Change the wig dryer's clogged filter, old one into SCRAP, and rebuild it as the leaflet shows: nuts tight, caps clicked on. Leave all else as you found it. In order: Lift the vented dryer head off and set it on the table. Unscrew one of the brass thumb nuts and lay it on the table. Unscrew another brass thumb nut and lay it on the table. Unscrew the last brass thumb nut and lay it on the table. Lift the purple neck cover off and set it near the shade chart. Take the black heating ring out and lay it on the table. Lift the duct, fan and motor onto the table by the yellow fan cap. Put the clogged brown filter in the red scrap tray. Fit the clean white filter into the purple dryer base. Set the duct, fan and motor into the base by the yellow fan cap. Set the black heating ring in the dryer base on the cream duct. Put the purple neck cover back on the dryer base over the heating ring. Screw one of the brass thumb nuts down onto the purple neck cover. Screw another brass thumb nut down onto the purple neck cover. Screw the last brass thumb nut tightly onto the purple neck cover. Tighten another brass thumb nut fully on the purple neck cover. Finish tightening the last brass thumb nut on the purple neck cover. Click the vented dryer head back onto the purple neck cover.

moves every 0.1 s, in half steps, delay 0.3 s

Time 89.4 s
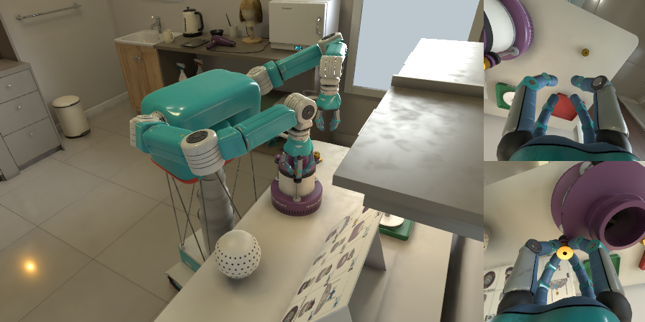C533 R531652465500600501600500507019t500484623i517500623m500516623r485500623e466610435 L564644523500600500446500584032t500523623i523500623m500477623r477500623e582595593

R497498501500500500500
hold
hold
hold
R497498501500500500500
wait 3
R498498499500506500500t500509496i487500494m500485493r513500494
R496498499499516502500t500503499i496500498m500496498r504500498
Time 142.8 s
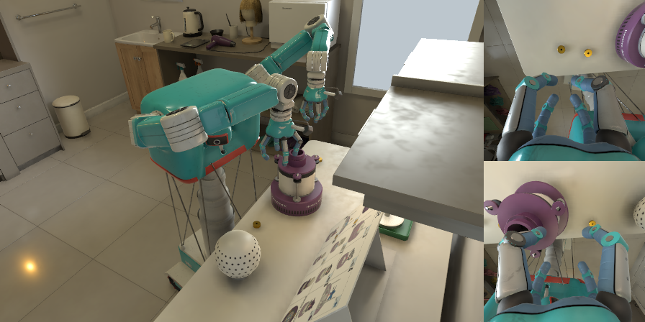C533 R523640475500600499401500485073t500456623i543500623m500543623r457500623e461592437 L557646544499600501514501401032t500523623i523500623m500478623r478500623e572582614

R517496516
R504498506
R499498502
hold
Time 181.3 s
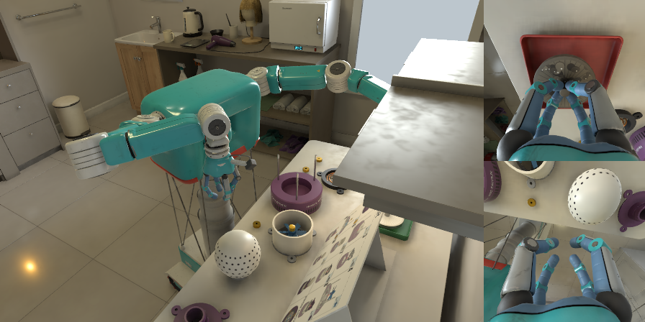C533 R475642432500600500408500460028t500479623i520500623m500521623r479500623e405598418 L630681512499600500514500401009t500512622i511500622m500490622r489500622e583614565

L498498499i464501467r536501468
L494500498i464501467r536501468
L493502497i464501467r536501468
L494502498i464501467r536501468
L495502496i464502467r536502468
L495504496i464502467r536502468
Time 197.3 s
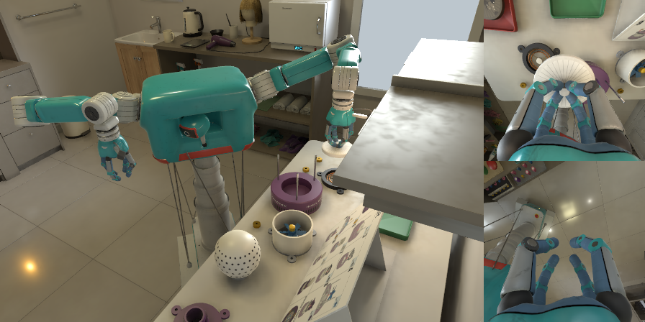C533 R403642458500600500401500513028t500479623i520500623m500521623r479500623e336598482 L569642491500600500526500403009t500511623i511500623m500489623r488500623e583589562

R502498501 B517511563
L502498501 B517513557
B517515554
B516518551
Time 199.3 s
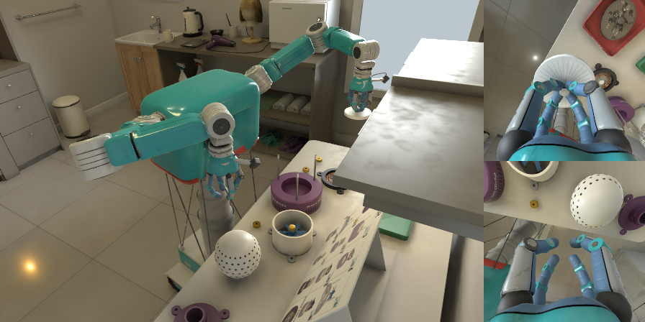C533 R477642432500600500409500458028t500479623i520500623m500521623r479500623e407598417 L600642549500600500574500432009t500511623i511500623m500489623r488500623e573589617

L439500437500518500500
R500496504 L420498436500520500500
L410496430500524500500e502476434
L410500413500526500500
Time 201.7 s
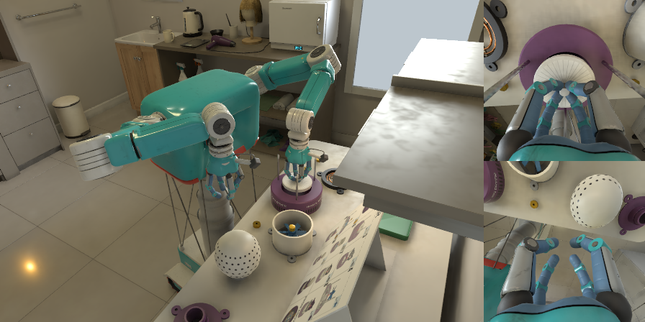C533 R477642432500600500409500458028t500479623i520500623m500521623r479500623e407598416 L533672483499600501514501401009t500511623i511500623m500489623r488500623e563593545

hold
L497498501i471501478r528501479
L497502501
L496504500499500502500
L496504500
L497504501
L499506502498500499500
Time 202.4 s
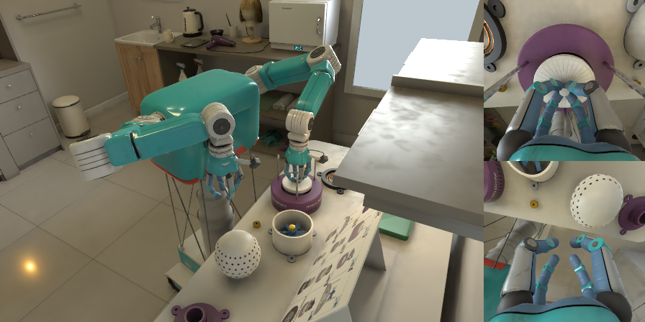C533 R477642432500600500409500458028t500479623i520500623m500521623r479500623e407598416 L533672483499600501514501401009t500511623i511500623m500489623r488500623e563594545

L499508502
L499508502
L499510502
L499510502
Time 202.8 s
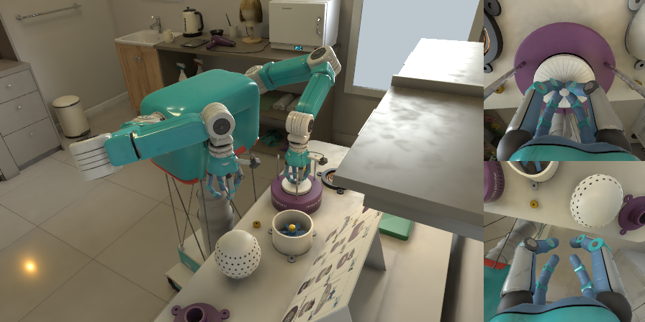C533 R477642432500600500409500458028t500479623i520500623m500521623r479500623e407598416 L533674483499600500514500401009t500511623i511500623m500489623r488500623e563595545

L499510502
L499510502
L499510502
L499510502
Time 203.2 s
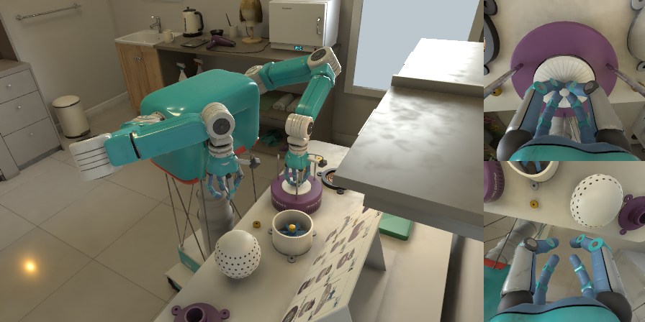C533 R477642432500600500409500458028t500479623i520500623m500521623r479500623e407598416 L532676483499600500514500401009t500511623i511500623m500489623r488500623e563596544

L499510502
L499510502
L499512502
L499512502
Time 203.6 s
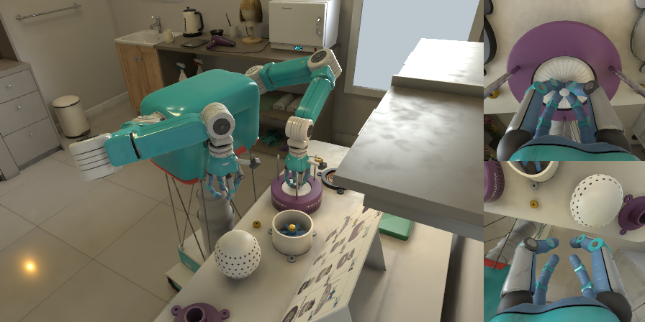C533 R477642432500600500409500458028t500479623i520500623m500521623r479500623e407598416 L533679483499600500514500401009t500511623i511500623m500489623r488500623e564597543

L499512502
L499510502
L499510502
L499516502
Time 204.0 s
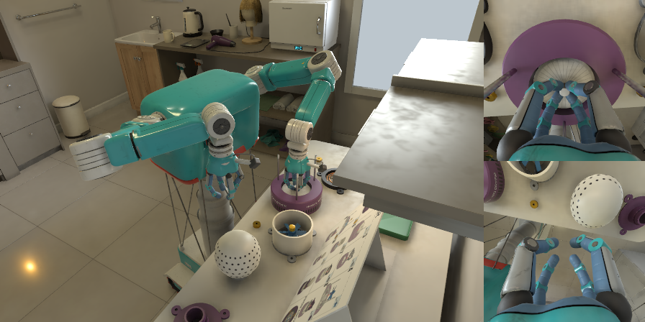C533 R477642432500600500409500458028t500479623i520500623m500521623r479500623e407598416 L533681483499600500514500401009t500511623i511500623m500489623r488500623e564599543

L499520502
L500498500r529500478
hold
hold
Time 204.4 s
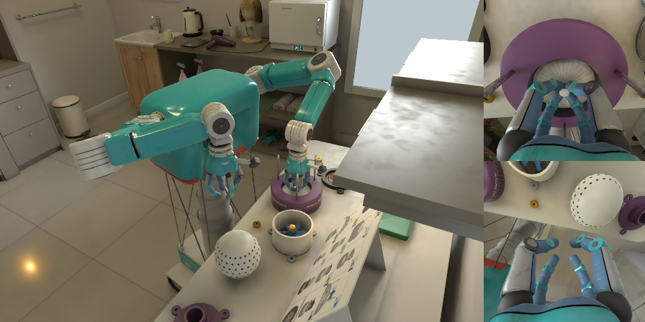C533 R477641432500600500409500458028t500479623i520500623m500521623r479500623e407598416 L532682483499600499514500401009t500511623i511500622m500489623r488500622e564599543

hold
hold
hold
Ri499500500m500498499r502500499 L499498502t500484490i477500485m500523485r523500485
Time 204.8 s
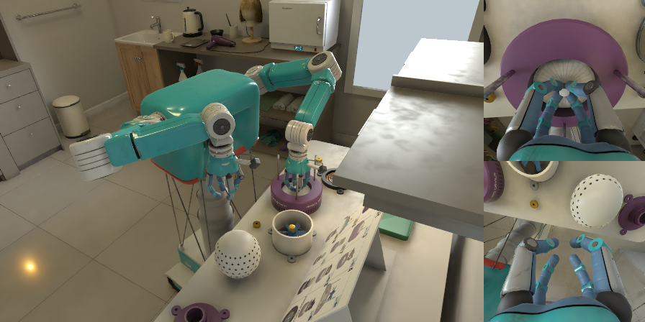C533 R477642432500600500409500458028t500479623i520500623m500521623r479500623e407598416 L532681483499600500514500401009t500511623i511500622m500489623r488500622e564599543

Ri500500501m500500499r501500500 L499496502t500494497i491500496m500509496r509500496
Lt500501500i501500500m500499500r499500500
Rm500501500 Lt500502500i502500500m500498500r498500500
Lt500503499i503500499m500497499r497500499
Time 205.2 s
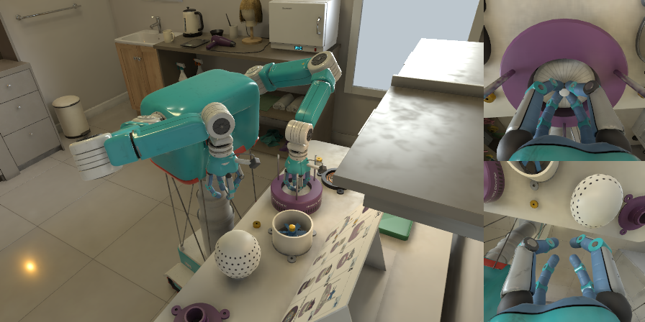C533 R477642432500600500409500458027t500479623i520500623m500520623r479500623e407598416 L532681483499600500514500401010t500511623i511500623m500489623r488500623e564599543

L499494502t500503499i503500499m500496499r497500499
L499480502t500507500i508500500m500493500r493500500
L497460501
L497440501r496500501
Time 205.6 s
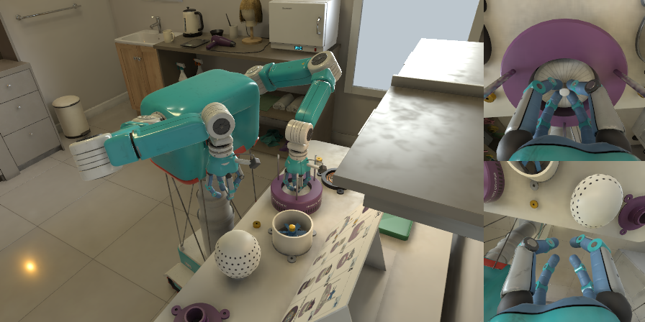C533 R477642432500600500409500458028t500479623i521500624m500521623r480500623e407598416 L533681483499600500514500401016t500515623i514500623m500486623r485500623e564598543

R502498501i500500499 L500424500
R516508502500504500500 L500408500
R535522503500508500500 L501400503
R559534504500510500500 L509408510
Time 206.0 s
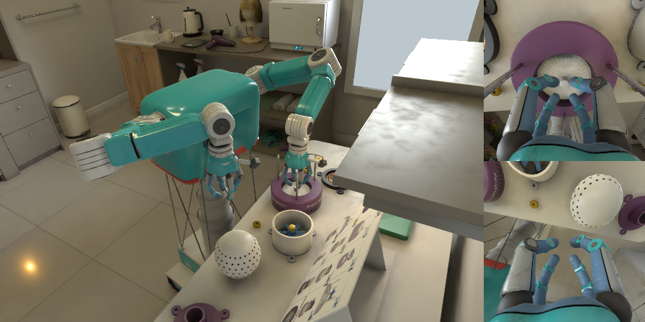C533 R477642432500600500409500458028t500479623i521500624m500521623r480500623e408598416 L532672483499600500514500401028t500521623i521500623m500480623r479500623e563593546

R576544504500514500500 L521428517
R587552504500516500500 L540450529
R591554504500518500500 L559470541
R592554506498518499500 L576488554e534496565
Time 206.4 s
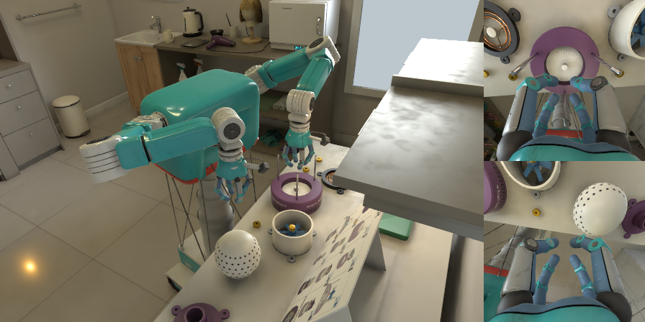C533 R487647433499600500407500463028t500479623i520500623m500521623r480500623e420601415 L534652484499600500514500401029t500521623i521500623m500479623r479500623e563585551

R592554506498518499500 L589502563
R584550505500516500500 L591522564501500498500
R571542505501514498500 L587544563
R552532504499510497500 L579562557
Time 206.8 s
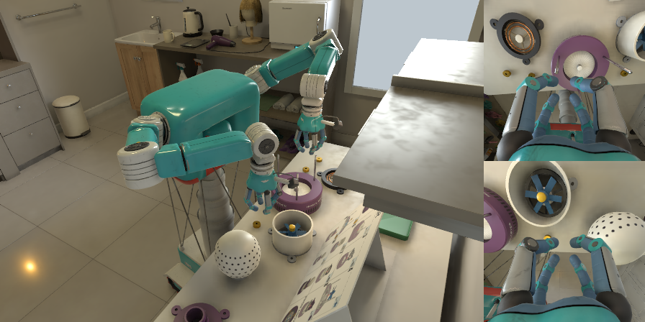C533 R507660434499600500403499476028t500479623i520500623m500521623r480500623e439608418 L548647494499600500514500401029t500521623i521500623m500479623r479500623e570584566

R535520503498506499500 L572572552
R516508502 L571578550
R504500501 L570578547499500497500e521536540
L562572544e515528534
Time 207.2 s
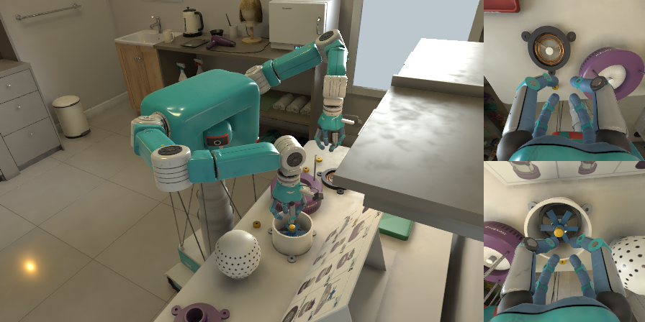C533 R521669435499600500401499485028t500479623i520500623m500521623r480500623e451612422 L566658507499600500514500401029t500521623i521500623m500479623r479500623e578592579

L555564541e513530527
L541546531
L529530520
L513512510
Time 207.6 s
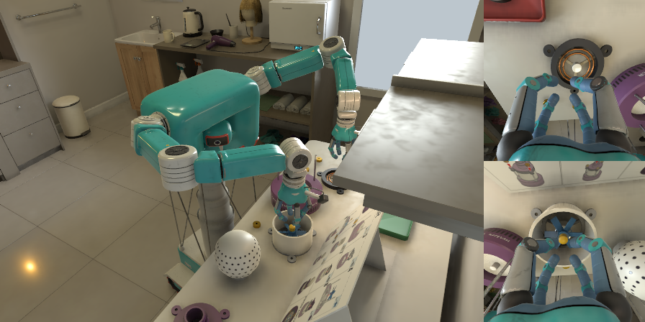C533 R523669435499600500401499485028t500479623i520500623m500521623r480500623e452613422 L581675517500600500514500401029t500521623i521500623m500479623r479500623e582599587

L503502503
hold
hold
R499514502500504500500
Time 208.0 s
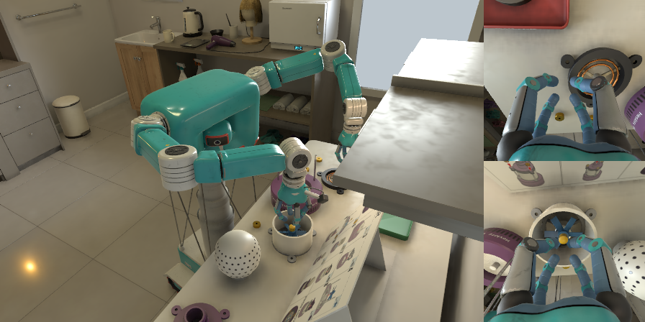C533 R523670435499600500401499485028t500479623i520500623m500521623r480500623e452613422 L586681520500600500514500401029t500521623i521500623m500479623r479500623e583602589

R501532503
R501536503500502500500
R499528502
R499522502
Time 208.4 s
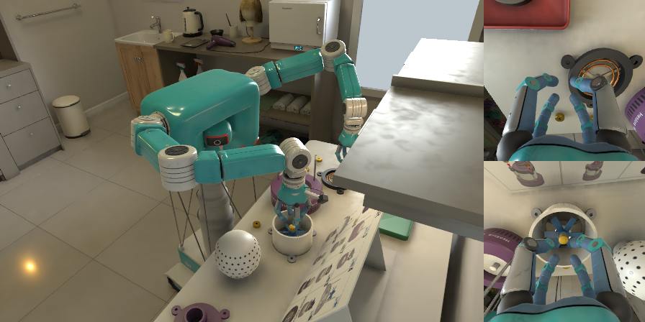C533 R523672435499600500401499487028t500479623i520500623m500521623r480500623e452615422 L586681520500600500514500401029t500521623i521500623m500479623r479500623e583602589

R499518502
R500508500
hold
R497498501
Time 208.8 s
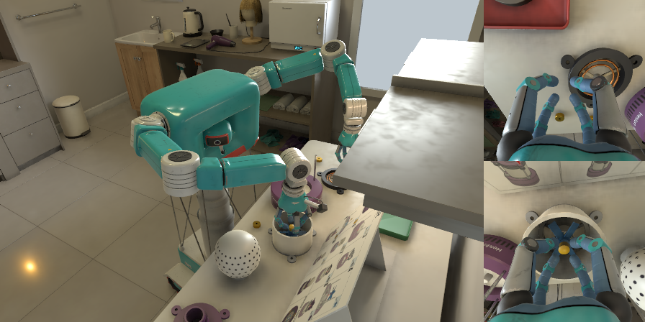C533 R523679435499600500401499487028t500479623i520500623m500521623r480500623e453618422 L586681520500600500514500401029t500521623i521500623m500479623r479500623e583602589

hold
Rt500503500i497500500m500497500r504500500
R499498502t500504500i496500500m500496500r505500500
Rt500504500i496500500r505500500
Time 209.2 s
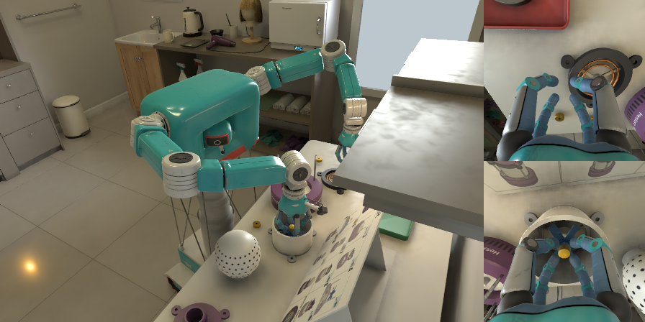C533 R523680435499600500401499487028t500479623i520500623m500521623r480500623e452618422 L586681520500600500514500401029t500521623i521500623m500479623r479500623e583601589

Rt500504500i496500500m500496500r505500499
Rt500504500i496500500m500496500r505500499
Rt500504500i496500500m500496500r501500499
Rt500504500i495500500m500496500r500500499
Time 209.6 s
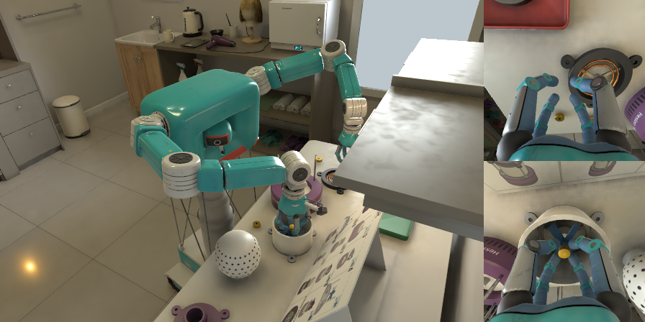C533 R523680435499600500401499487021t500483623i517500623m500517623r484500623e453618422 L586681520500600500514500401029t500521623i521500623m500479623r479500623e583602589

Rt500499500i495500500m500501500
Rt500503498i494500497m500494497r508500497
Rt500507496i490500494m500488494r514500494
R499494504r513500495
R499478504t500508497i489500494m500487494r513500494
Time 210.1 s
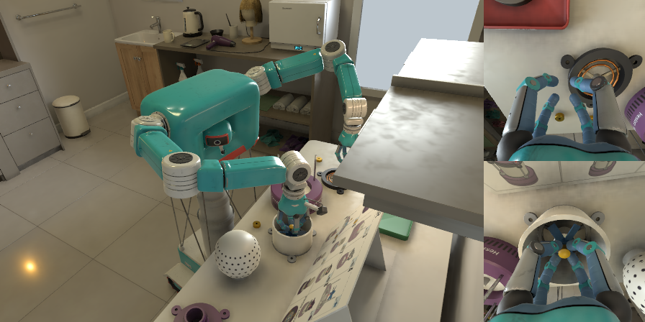C533 R523680435499600500401499487015t500487623i513500623m500515623r485500623e453618422 L586681520500600500514500401029t500521623i521500623m500479623r479500623e583602589

R499456504i489500494
R500426506t500508495i487500492m500486492r515500492
R500402511t500509495i486500492m499484491r517500491
R500386515t500510494i485500491m499482490r519500490
R501380520m499482490r519500489
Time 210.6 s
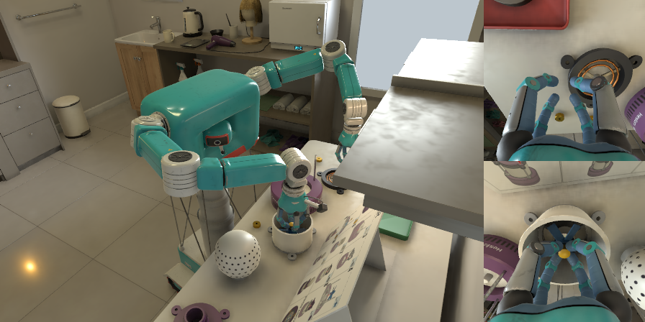C533 R523674435499600500401499487013t500488623i512500623m500514623r486500623e452614423 L586681520500600500514500401029t500521623i521500623m500479623r479500623e583602589

R502382527m499482490
R504388534m499482490e510440528
R507408552
R509430575
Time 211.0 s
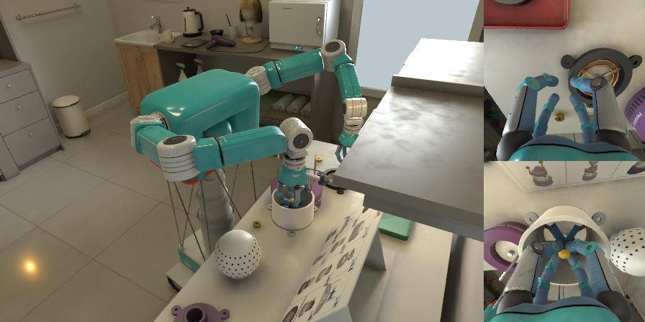C533 R524651439499600499401499488012t500488622i512500622m500514623r486500623e453602426 L586681520500600500514500401029t500521623i521500623m500479623r479500623e583601589

R513454598502498501500
R516468612m499482490
R516478616m499482490
R515480614m499482490
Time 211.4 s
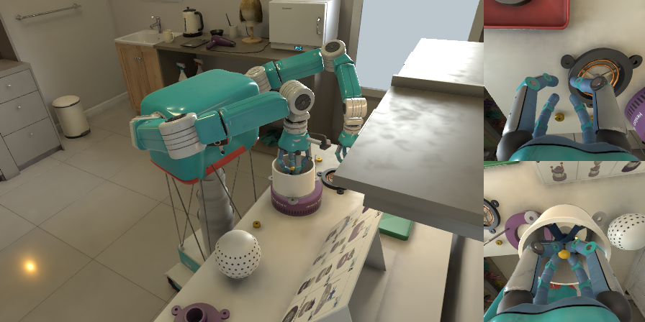C533 R526633452499600499401499488012t500489622i511500622m500514623r486500623e458593433 L586681520500600500514500401029t500521623i521500623m500479623r479500623e583602589

R512484595i486501492m498482490
R509490575i486501492m498482490
R505506547i486501492m498482490r518501490
R501518524i486501492m498482490r519501489
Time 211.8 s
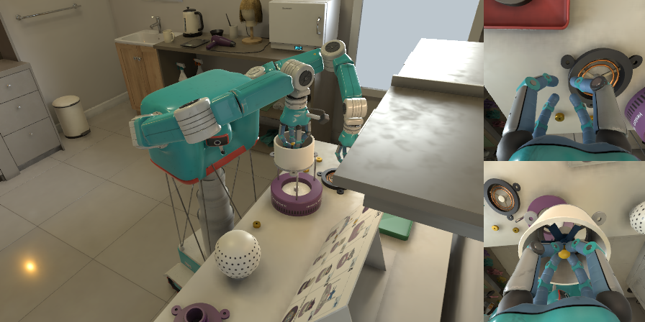C533 R529630476499600500401499487012t500489622i511500622m500514623r486500623e467589444 L586681520500600500514500401029t500521623i521500623m500479623r479500623e583602589

R499514508i486501492m498482490r519501489
Ri486501492m498482490r519501489
Ri486501492m498482489r519501489
Ri486501492m498482489r519501489
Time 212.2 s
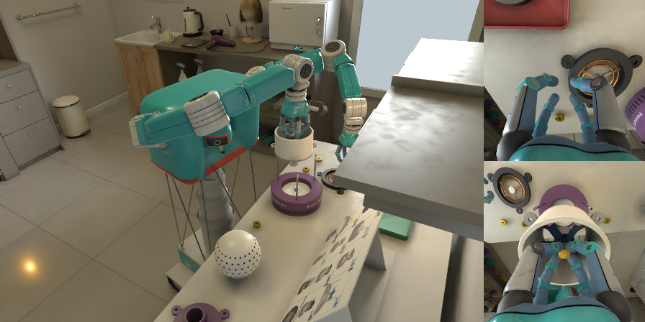C533 R530632484499600500401499487012t500489622i511500622m500514623r486500623e470590446 L586681520500600500514500401029t500521623i521500623m500479623r479500623e583602589

Ri486501492m498482489r519501489
Ri486501492m497482490r519501489
Rt499509495i486501492m497482490r519501489
R499496502t499509495i486501492m497482490r519501489
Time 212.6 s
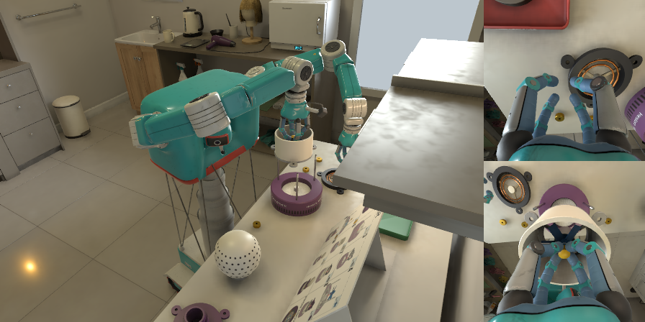C533 R530632484499600500401499487012t500489622i511500622m500514623r486500623e470590446 L586681520500600500514500401029t500521623i521500623m500479623r479500623e583602589

R502498501500498500500t499509495i486501493m497482490r519501489
R503500499502498501500t499509495i487501493m497482490r519501489
R503502497504500501500t499509495i487501493m497482490r519501489
R503502497504500501500t499509495i486501492m497482489r519501488
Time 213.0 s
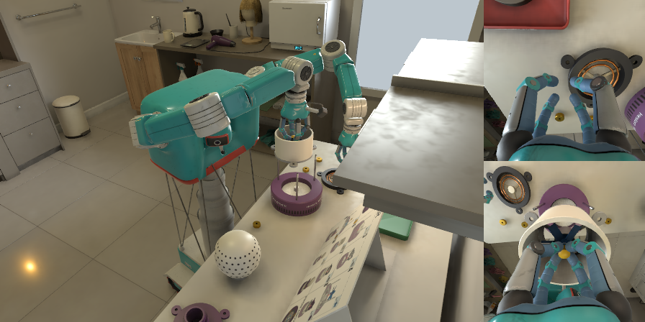C533 R530633484499600500401499487012t500488622i511500622m500514623r486500623e470590446 L586681520500600500514500401029t500521623i521500623m500479623r479500623e583602589

R505502498t499509495i486501492m497482489r519501488
R505504498504500501500t499509495i487501492m497482489r519501489
R503504497t499509495i487502492m497482490r519501489
R503502497504498501500t499509495i487502493m497482490r519501489
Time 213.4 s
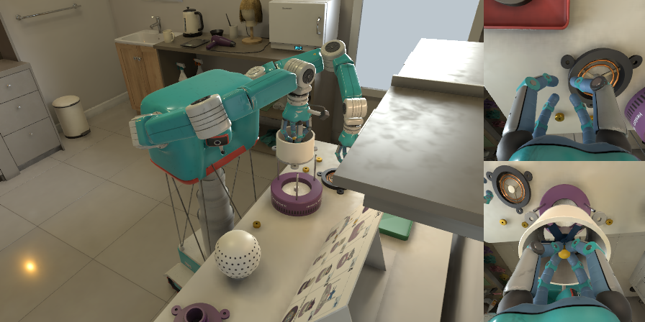C533 R531634484498600502401498486012t500488622i512500622m500514623r486500623e471592446 L586681520500600500514500401029t500521623i521500623m500479623r479500623e583602589

R503502499504498501500t499509495i487502493m497482490r519502489
R503502499t499509495i487502493m497482490r519502489
R503504499t499509495i487502493m497482490r519502489
R500504500t499509495i487502493m497482490r519502489
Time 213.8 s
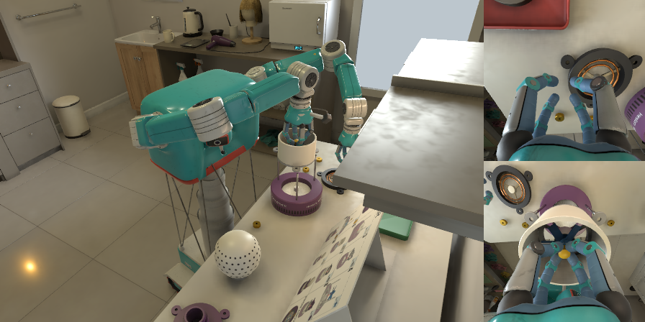C533 R533636483497600505401498485012t500488622i512500622m500514623r486500623e471594446 L586681520500600500514500401029t500521623i521500623m500479623r479500623e583602589

R499506502t499509495i487502493m497482489r519502489
R497506501t499509495i487502493m497482489r519502489
R497506501t499509495i487502493m497482489r519502489
R499504502t499509495i487502493m497482490r519502489
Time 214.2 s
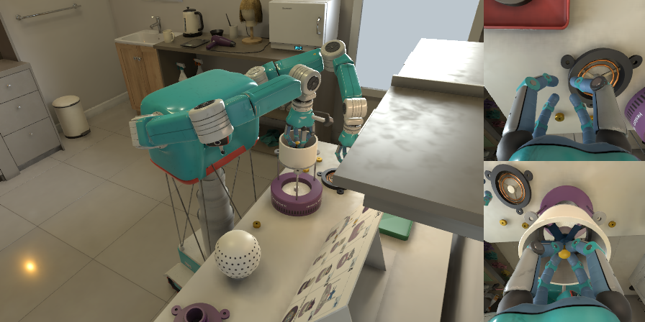C533 R533638483497600506401497485012t500488622i512500622m500514623r486500623e472595446 L586681520500600500514500401029t500521623i521500623m500479623r479500623e583602589

R499504502t499509495i487502493m497482490r519502489
R497504503t499509495i487502493m497482489r519502489
R497506501t499509495i487502493m497482489r519502489
R499506502t499509495i487502493m496482489r519502489
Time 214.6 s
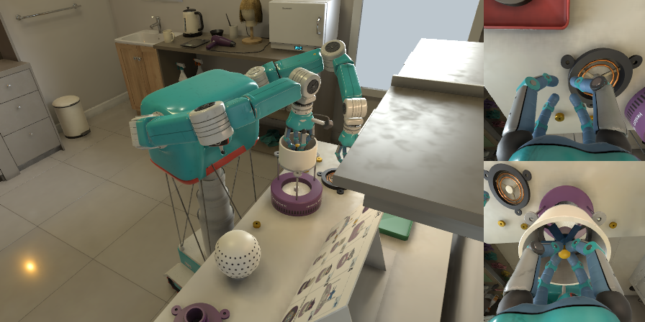C533 R533640482497600506401497485012t500488622i512500622m500514623r486500623e472596445 L586681520500600500514500401029t500521623i521500623m500479623r479500623e583602589

R499504502t499509495i487502493m496482489r519502489
R497504501t499508496i488502494m496482490r519502489
R497506501t499508496i488502494m496482490r519502489
R499506502t499508496i488502494m496482490r519502489
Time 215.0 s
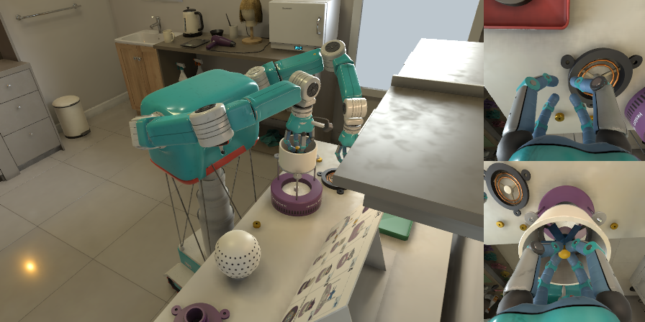C533 R533642483497600506401497485012t500488622i512500622m500514622r486500623e472597445 L586681520500600500514500401029t500521623i521500623m500479623r479500623e583602589

Rt499509495i487502493m496481489r519502489
Rt499509495i487502493m496481489r519502489
Rt499509495i487502493m496481489r519502489
R497494501t499509495i488502493m496481489r519502489
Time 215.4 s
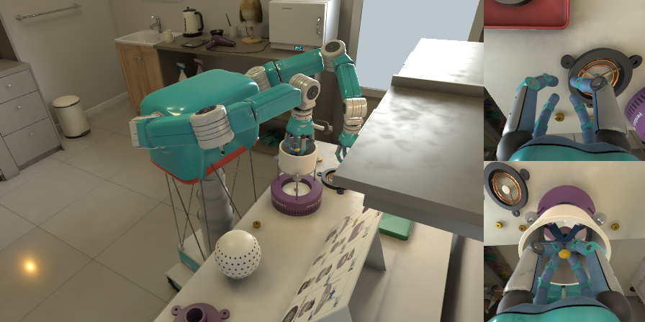C533 R533644483497600506401497485012t500488622i512500622m500514622r486500623e472598444 L586681520500600500514500401029t500521623i521500623m500479623r479500623e583602589

Rt499509495i488502493m496481489r519502489
Rt499509495i488502493m496481489r519502489
Rt499508496i488502494m496482490r519502489
R497494503t499508496i488502494m496481490r519502489
